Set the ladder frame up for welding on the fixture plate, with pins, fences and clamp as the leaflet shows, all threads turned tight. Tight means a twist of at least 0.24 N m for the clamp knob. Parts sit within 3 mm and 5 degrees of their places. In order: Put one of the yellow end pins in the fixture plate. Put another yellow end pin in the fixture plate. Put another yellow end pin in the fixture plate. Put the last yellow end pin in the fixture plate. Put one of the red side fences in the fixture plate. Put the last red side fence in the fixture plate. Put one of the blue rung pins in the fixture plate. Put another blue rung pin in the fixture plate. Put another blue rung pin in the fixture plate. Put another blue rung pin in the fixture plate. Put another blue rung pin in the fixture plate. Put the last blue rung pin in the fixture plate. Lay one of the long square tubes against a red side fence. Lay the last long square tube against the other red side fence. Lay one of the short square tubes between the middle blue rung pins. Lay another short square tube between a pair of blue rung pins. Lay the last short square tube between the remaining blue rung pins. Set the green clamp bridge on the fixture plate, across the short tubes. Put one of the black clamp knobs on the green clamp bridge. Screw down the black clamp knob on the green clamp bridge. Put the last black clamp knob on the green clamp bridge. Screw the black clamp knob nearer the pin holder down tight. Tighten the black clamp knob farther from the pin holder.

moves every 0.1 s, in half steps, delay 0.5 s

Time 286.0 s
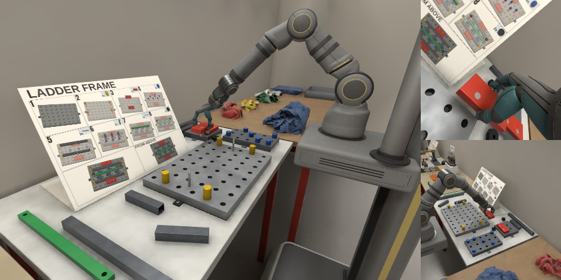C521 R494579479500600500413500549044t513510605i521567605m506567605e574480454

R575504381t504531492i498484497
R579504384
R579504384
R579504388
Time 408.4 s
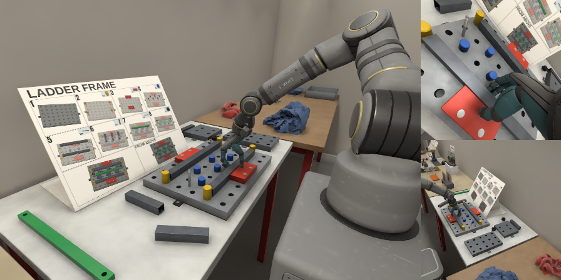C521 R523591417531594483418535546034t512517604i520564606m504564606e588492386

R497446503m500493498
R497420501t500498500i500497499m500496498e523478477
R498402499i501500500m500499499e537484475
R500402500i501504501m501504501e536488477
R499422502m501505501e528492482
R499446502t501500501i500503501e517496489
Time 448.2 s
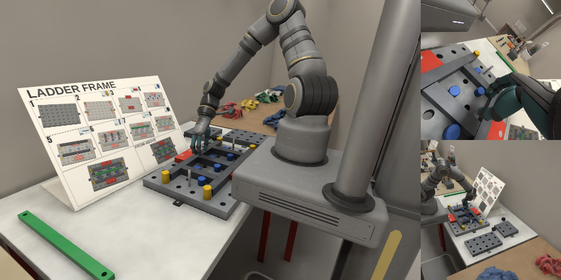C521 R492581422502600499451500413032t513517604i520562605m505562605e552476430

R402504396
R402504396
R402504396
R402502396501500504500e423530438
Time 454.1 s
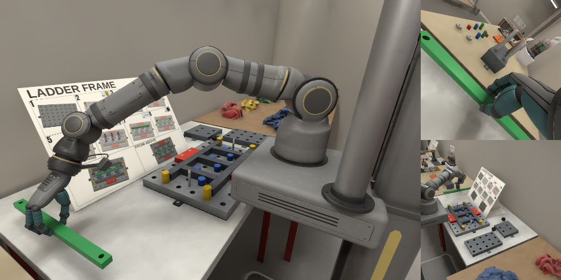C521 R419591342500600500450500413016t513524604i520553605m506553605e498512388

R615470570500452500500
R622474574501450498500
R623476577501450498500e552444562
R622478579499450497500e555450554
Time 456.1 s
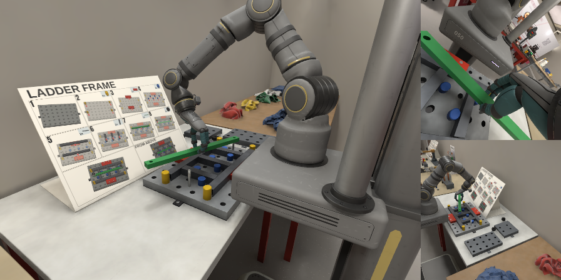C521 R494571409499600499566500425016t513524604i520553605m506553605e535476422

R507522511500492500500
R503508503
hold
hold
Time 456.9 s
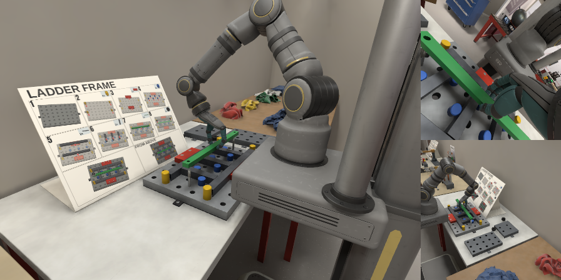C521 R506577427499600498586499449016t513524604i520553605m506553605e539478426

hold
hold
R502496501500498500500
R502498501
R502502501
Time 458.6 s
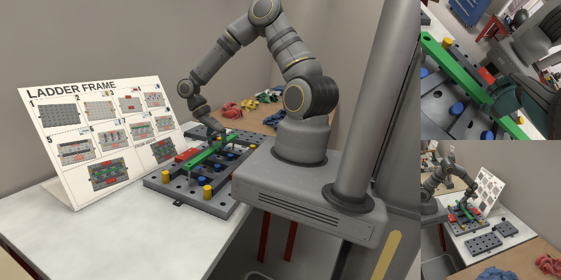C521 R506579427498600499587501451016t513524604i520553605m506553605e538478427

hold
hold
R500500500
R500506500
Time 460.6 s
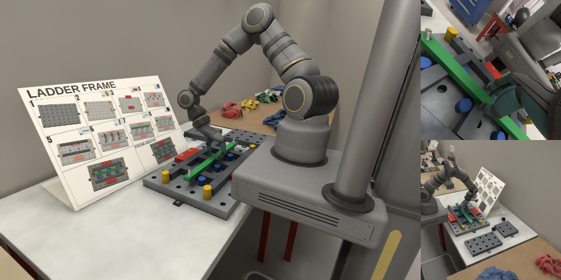C521 R506588427498600499587501451016t514524604i520553605m506553605e535483430

Rt500495500i500505500m500506500
Rt499493500i500506500m500507500
Rt499496500
Ri500503500
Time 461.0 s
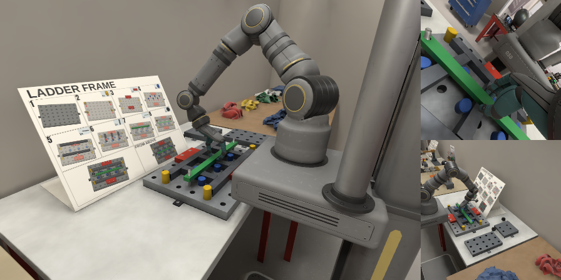C521 R506588427500600498587499451020t514522604i520555606m506555606e535484431

hold
hold
R499498502
R499490502
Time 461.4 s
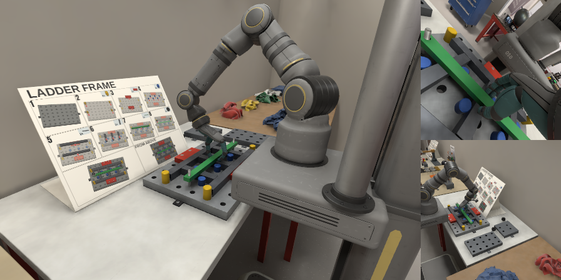C521 R506588427500600498587499451031t513517604i520560606m506561606e535484431

R499480502t500498500i500502500m500502500
R500462500t500494500i500506500m500506500
R500450500
R502452501
R500464500
R500480500
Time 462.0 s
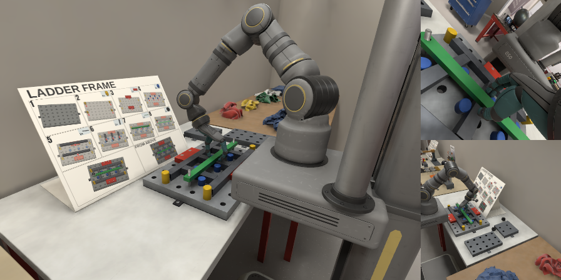C521 R506587427500600498587499451033t513516604i520562606m506562606e535484431

R499490502
hold
hold
hold
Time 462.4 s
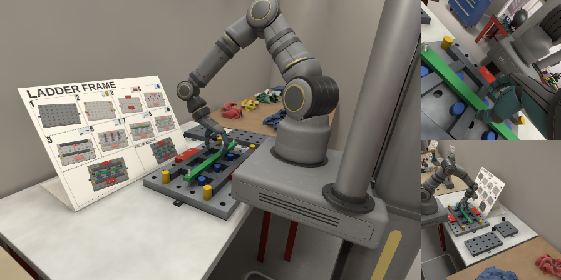C521 R506580427499600498587500451044t513511604i520568606m506568606e537479428

B500499500
B500491500
B500477500
B500460500
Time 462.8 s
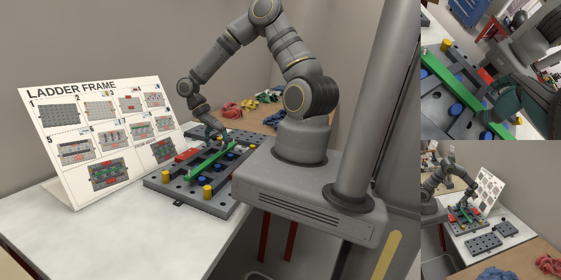C521 R506578427500600498587500451045t513510604i520568606m506568606e538478427

B500449500
B500444500
B500446500
B500454500
B500468500
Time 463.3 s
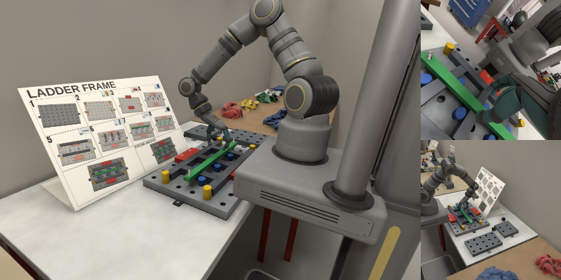C521 R509578431500600499587499451045t513510604i520568606m506568606e540478430

B500485500
hold
hold
hold
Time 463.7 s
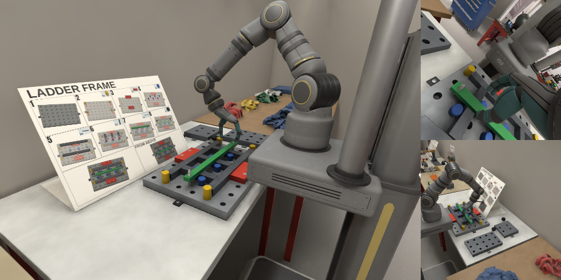C521 R520578451500600498587499451045t513510604i520568606m506568606e551478449

hold
hold
hold
R498488506500502500500
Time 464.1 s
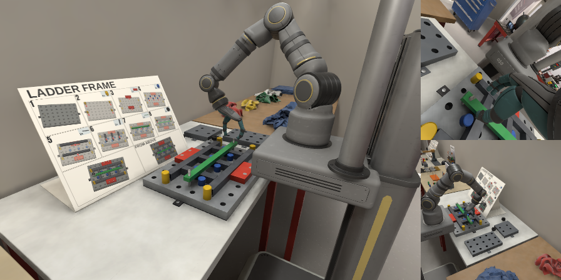C521 R523578456500600498587499451045t513510604i520568606m506568606e555478456

R496478511500506500500
R494478521500516500500
R491488531500524500500
R487502548500536500500
R481512563500542500500
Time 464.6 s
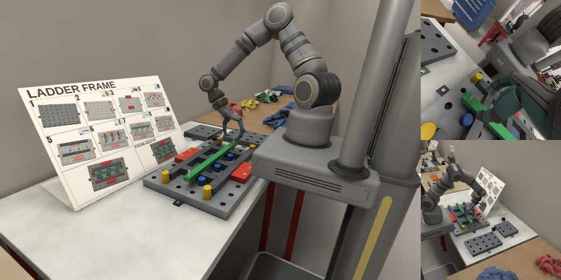C521 R523578456500600498587499451045t513510604i520568606m506568606e555478456

R478520573500548500500
R476522577501548498500
R476524577501548498500
R474524576502548501500
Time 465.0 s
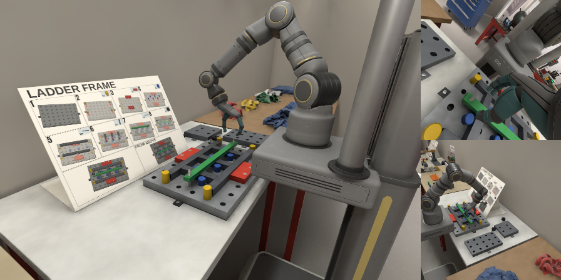C521 R522575459499600498583500444045t513510604i520568606m506568606e556478456

R476526577502548501500
R476526578502550501500
R476526578502550501500
R476526577502548501500
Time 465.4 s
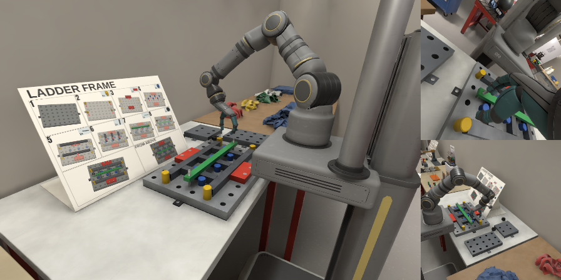C521 R518578470500600498565499424045t513510604i520568606m506568606e556484462

R475526574502548501500
R477526570502548501500
R480528561502544501500
R485532548500538500500
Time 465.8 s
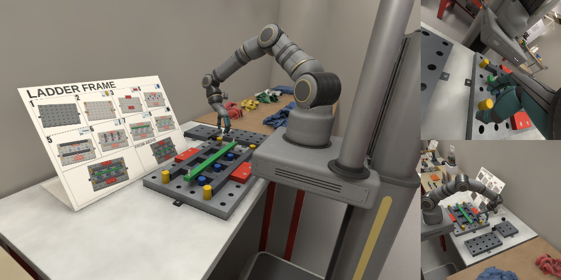C521 R514582483500600499541499409045t513510604i520568606m506568606e554493469

R490534533500528500500
R495532519502518501500
R497522509502510501500
hold
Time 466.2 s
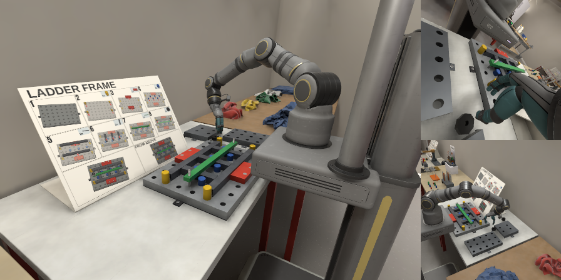C521 R510587496500600499513499401045t513510604i520568606m506568606e553503474

hold
hold
R500510500
R500522500
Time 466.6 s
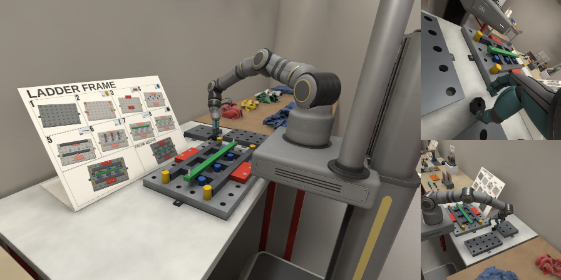C521 R508592503500600499494499400045t513510604i520568606m506568606e553512477

R500530500
R500530500
R501522498
R501512498500502500500
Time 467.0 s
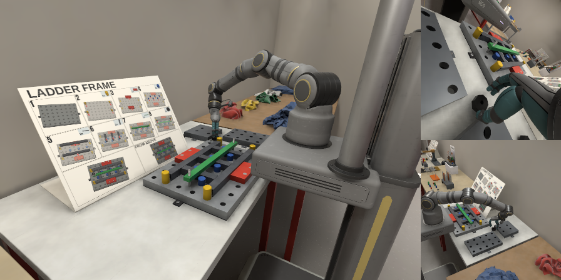C521 R508594503500600500492500400045t513510604i520568606m506568606e553513477

R500502500
Rt500504500i500497500m500497500
Rt500506500i500495500m500495500
Rt500506500i500495500m500494500
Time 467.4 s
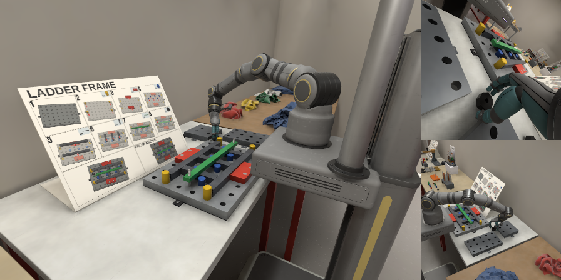C521 R508599503500600500492500400045t513510604i520568606m506568606e552516477

Rt500505500i500494500m500494500
Rt500504500i500494500m500494500
Rt500504500i500494500m500494500
Rt500499500i500499500m500497500
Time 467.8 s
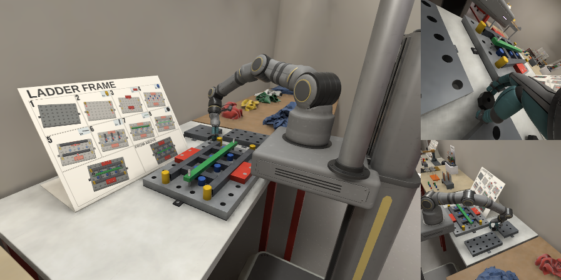C521 R508599503500600500491500400043t513512604i520567606m506567606e552516477

Rt500507499i499497499m499497499
Rt501515497i499494498m499494497
Rt502521495i499491498m499492497
R500498500i499491498m500492497
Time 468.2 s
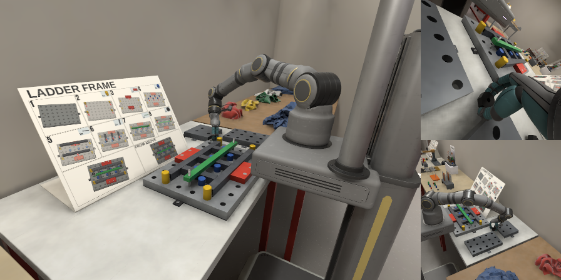C521 R508599503500600500491500400031t513517605i520560606m506561606e552516477

R500488500i499490498m500491497
R501474498500498500500t501519495
R498446493500496500500
R496428482500492500500
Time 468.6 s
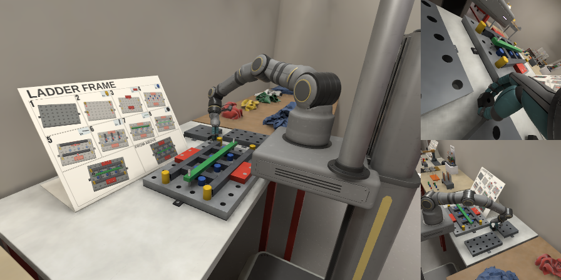C521 R508599503500600500491500400029t513518604i520559605m505559605e552516477

R491426454500484500500
R486440422500474500500t501513497i499493498m500493498
R480456393500466500500t501514497i499492498
R476468378500462500500t501516496i499491498m500492498
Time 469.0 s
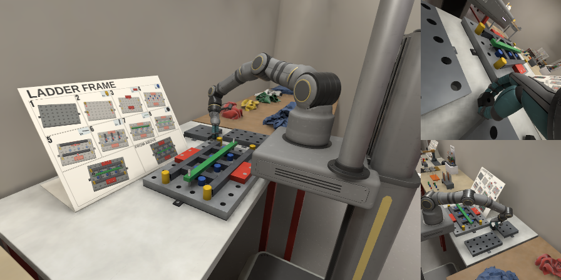C521 R508597503500600500491500400028t513518604i520559605m505559605e552515477

R474476371498462499500t501519495i499490498m499491497
R475480370498462499500
R476482368498464499500
R476482368498464499500t502519495
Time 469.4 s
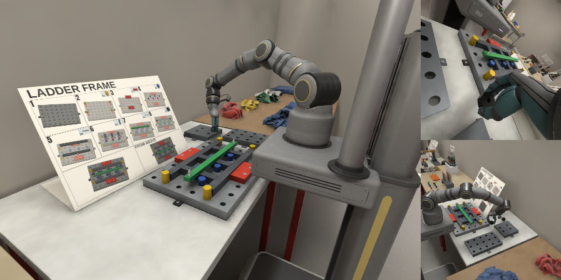C521 R506585495500600500502500400028t513518604i520559605m506559605e553504474

R475482370500464500500
R475482370500462500500
R475482370500462500500t501516496i498492498m500492497
R475482370498464499500t501514497m501493498
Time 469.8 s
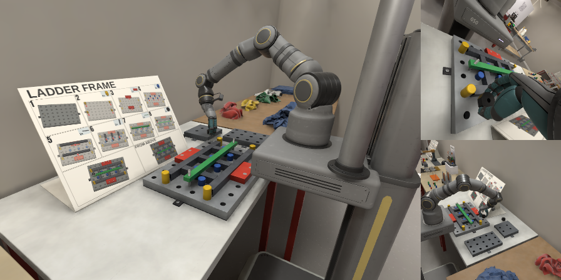C521 R502581473500600500525500403028t512518604i521558606m505559605e551493468

R475482370498464499500t501513497i498493498
R475482370498464499500
R475482370500464500500t501514497
R475482370500464500500t501516496i499492498
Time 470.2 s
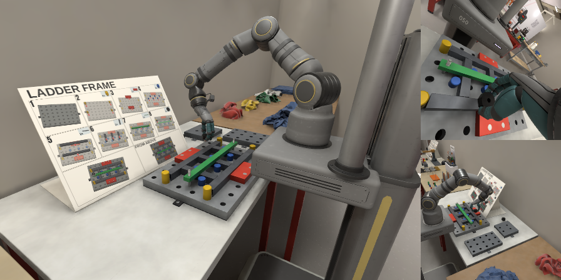C521 R497578450499600501545501411027t513518604i521558606m505559605e547487460

R477482370500464500500t501518496i499491498m499492498
R476482372498464499500t501520495i499490498m499491497
R478492385498466499500
R482502404497468501500
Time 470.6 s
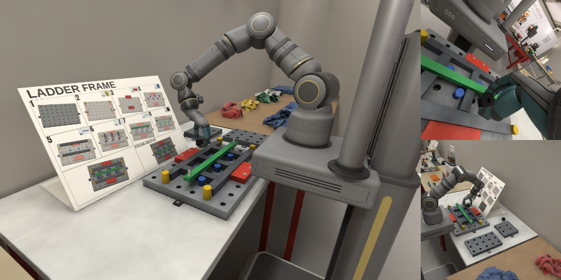C521 R493575427500600500564500423028t513518604i520559605m506559605e540486452

R489516436499476502500
R494522464499486502500
R498518489
R501510498500498500500t501513497i499493498m500493498
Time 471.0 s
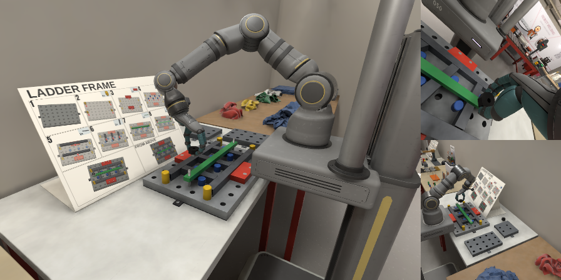C521 R489572404500600500579500439028t513519604i520559606m505559606e532488443

hold
hold
R499498502
hold
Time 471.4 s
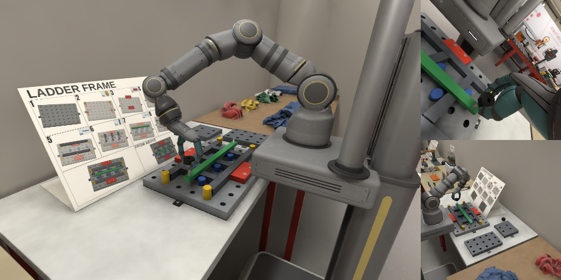C521 R487575393500600500586500450027t513519604i520558606m505559606e525493436

hold
R501502504
R502508505498500499500
R502514505
R502518505
R501516503
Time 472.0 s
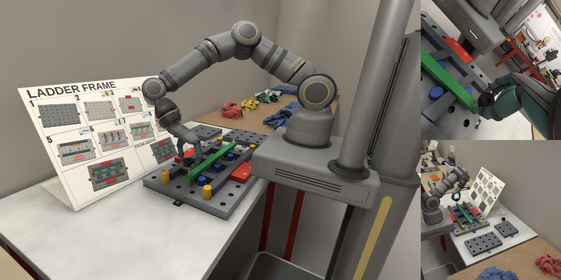C521 R487576393500600500587500450028t513518604i520558605m505559606e525494435

R501512503
hold
R499502502
hold
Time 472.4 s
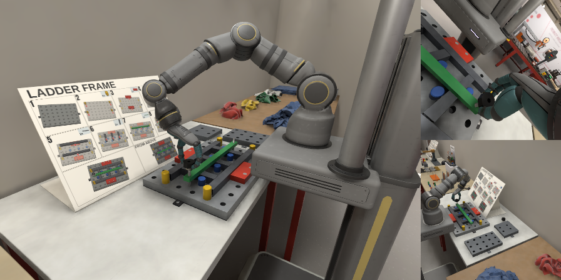C521 R487578393501600500587499450028t513518604i520558605m505559606e524495436

hold
R499504502
R499508502
R501512503
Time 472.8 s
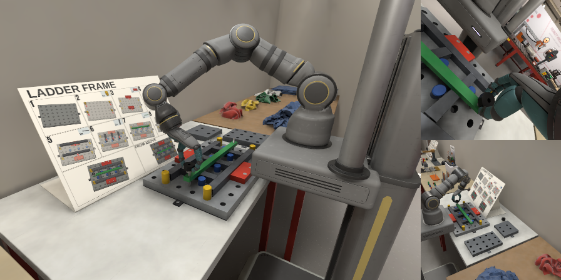C521 R487580394500600500587499450028t513518604i520559605m505559606e524496436

R501510503499508502500
R499506502499544502500t501514496i498492498
R499502502500588500500
R499502502500620500500t501516496i498491498m500492497
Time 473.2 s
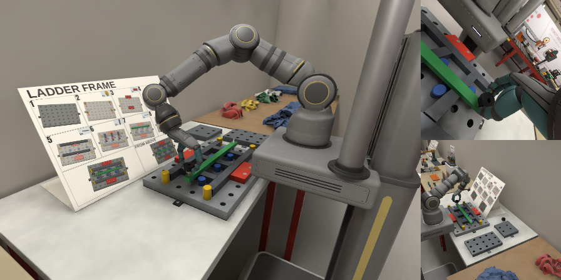C521 R487580394500600500587499450028t513518604i521559605m505559606e524496436

R499502502500632500500t501518496i498490498m500491497
R499502502500636500500t501519495i499489497e568436529
R499502504498636499500m500491497
R499502504498636499500
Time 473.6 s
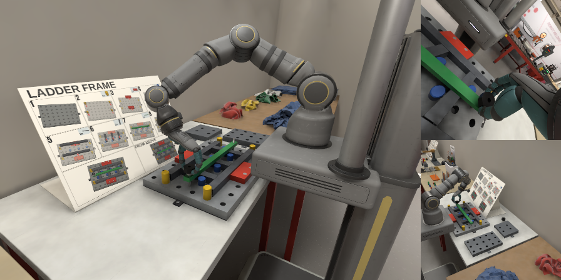C521 R487582393500600499580500440028t513518604i520559605m505559606e524496437

R501502504500628500500t501515497i498493499m500493498
R500502506501592498500t500505499i499498499m500498499
Rt500499500i500501500m500501500
R500502506500516500500i500501500m500501500
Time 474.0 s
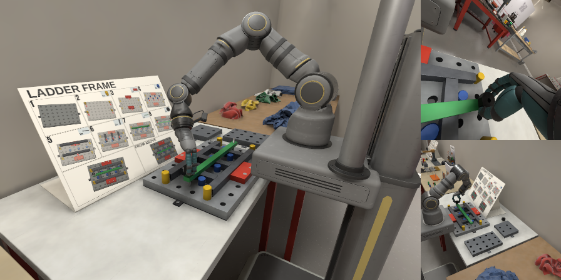C521 R487582393500600500515500401028t512518604i520558605m505559605e534487444

Rt501497500i500501500m500501500
Rt500497500i499502500m500501500
Rt500494500i499505500m500505500
Rt500489500i499512499m499512499
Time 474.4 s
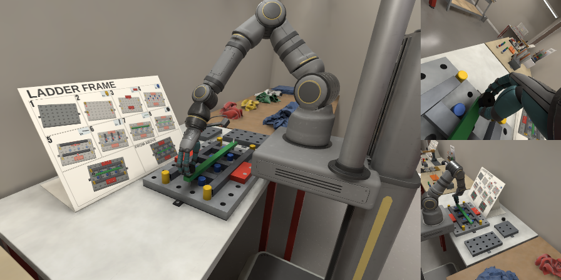C521 R487582393500600500450500413029t512518604i520560605m506560605e544478445

Rt500487501i500515500m499517499
Ri500511500m500511500
Rt501494500m500505500
hold
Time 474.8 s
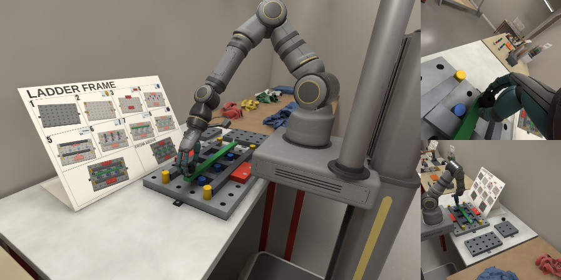C521 R487582394500600500448500415035t512515604i520563605m506563606e544478445

R499498496m500499500
R499496468
R497496437
R491496426
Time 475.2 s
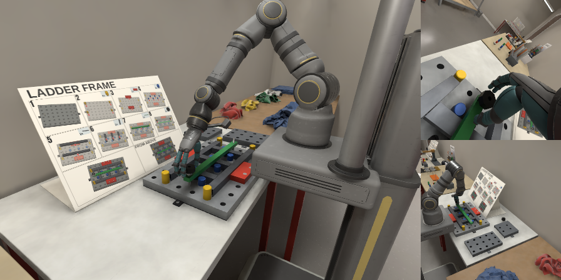C521 R487582394500600500448500415062t512503605i520577605m505578605e544478445

R479498435
R459498460t499503500
R445498482t497506501
R446500514t495506501
R459500543t492504500
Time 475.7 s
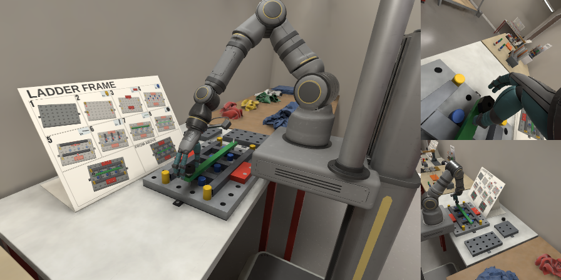C521 R487582389500600500448500415063t513502604i520577605m505577605e543478443

R487500559t492501500
R514500561t493498499
R538502542t496495499
R551502517t500492499
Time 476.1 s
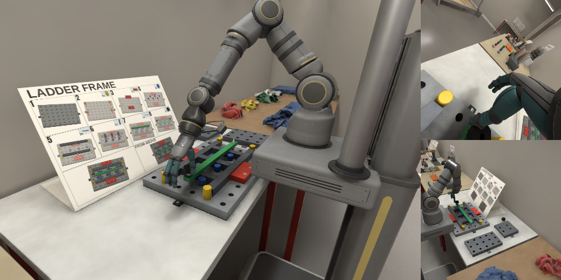C521 R482582380500600500447500415064t519500604i520577605m505577605e538479436

R551500489t502492500
R542500466t506493500
R518500451t509498501
R492500446t511503501
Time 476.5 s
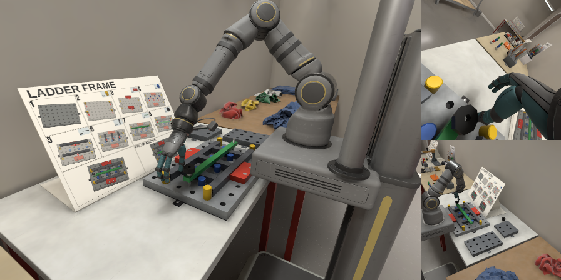C521 R477581387500600500447500415055t509509605i520577605m505577605e538480439

R465500457t508508501
R446500480t502509501
R446498514t498508501
R459498543e492508504
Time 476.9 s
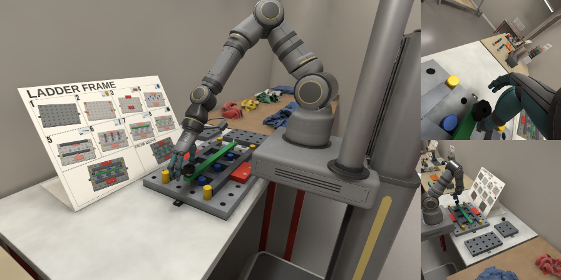C521 R485582388499600500448500415068t503497603i520577605m505577605e541478442

R485500558t494502500
R512502560t492498500
R537502543t493492499
R554502520t497488499
